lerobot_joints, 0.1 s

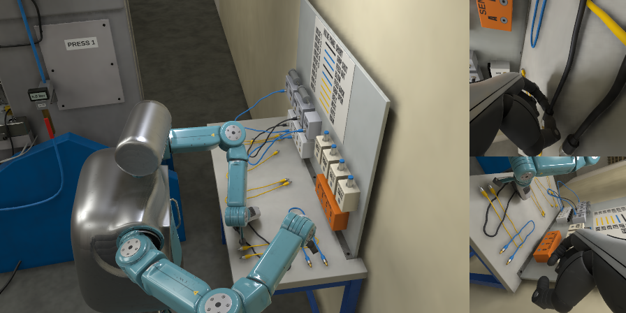R joints 115 56 -98 105 109 -49 -53, 534 -178 265, 50 0 -87, 1 100 0, 12, tips 17 28 107, 17 66 108, 6 43 74. L joints 97 11 -128 108 66 -104 117, 391 198 5, -27 55 -79, -90 -45 0, 1, tips 17 -35 106, 20 -59 107, 7 -43 69. Torso joints 319. Base. Camera 213 -1008 1245, 10 79 -61, 99 -14 -2
{"right_j1.pos": 115.3, "right_j2.pos": 55.7, "right_j3.pos": -98.1, "right_j4.pos": 105.2, "right_j5.pos": 108.6, "right_j6.pos": -48.6, "right_j7.pos": -52.8, "right_grip.pos": 13, "right_thumb_x.pos": 17.1, "right_thumb_y.pos": 28.0, "right_thumb_z.pos": 106.8, "right_index_x.pos": 17.3, "right_index_y.pos": 66.5, "right_index_z.pos": 108.1, "right_middle_x.pos": 6.5, "right_middle_y.pos": 43.5, "right_middle_z.pos": 74.0, "left_j1.pos": 96.5, "left_j2.pos": 11.2, "left_j3.pos": -128.4, "left_j4.pos": 108.1, "left_j5.pos": 65.8, "left_j6.pos": -103.8, "left_j7.pos": 117.1, "left_grip.pos": 1, "left_thumb_x.pos": 17.1, "left_thumb_y.pos": -34.6, "left_thumb_z.pos": 105.6, "left_index_x.pos": 20.1, "left_index_y.pos": -58.6, "left_index_z.pos": 107.5, "left_middle_x.pos": 6.6, "left_middle_y.pos": -43.3, "left_middle_z.pos": 69.3, "t1.pos": 318.6, "forward.pos": 0.0, "left.pos": 0.0, "turn_left.pos": 0.0}

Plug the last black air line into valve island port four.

{"right_j1.pos": 115.3, "right_j2.pos": 55.6, "right_j3.pos": -98.1, "right_j4.pos": 105.2, "right_j5.pos": 108.6, "right_j6.pos": -48.6, "right_j7.pos": -52.9, "right_grip.pos": 13, "right_thumb_x.pos": 17.9, "right_thumb_y.pos": 27.8, "right_thumb_z.pos": 106.8, "right_index_x.pos": 17.3, "right_index_y.pos": 66.4, "right_index_z.pos": 108.0, "right_middle_x.pos": 6.5, "right_middle_y.pos": 43.2, "right_middle_z.pos": 73.6, "left_j1.pos": 99.7, "left_j2.pos": 12.0, "left_j3.pos": -125.7, "left_j4.pos": 110.2, "left_j5.pos": 68.5, "left_j6.pos": -105.9, "left_j7.pos": 115.7, "left_grip.pos": 0, "left_thumb_x.pos": 19.1, "left_thumb_y.pos": -47.6, "left_thumb_z.pos": 98.6, "left_index_x.pos": 21.1, "left_index_y.pos": -45.6, "left_index_z.pos": 99.5, "left_middle_x.pos": 6.6, "left_middle_y.pos": -43.3, "left_middle_z.pos": 66.3, "t1.pos": 318.8, "forward.pos": 0.0, "left.pos": 0.2, "turn_left.pos": 0.0}
